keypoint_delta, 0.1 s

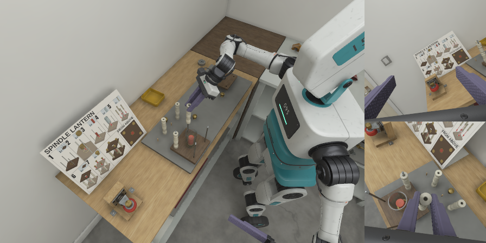R 43 758 622, -52 83 -17, -27 3 96, 22. L 135 697 82, -83 7 55, 53 40 75, 128. Base. Camera 1012, 1 82 58, 100 -2 0

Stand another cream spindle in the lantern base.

R501504499497501513504500486 L500500500 B500500500
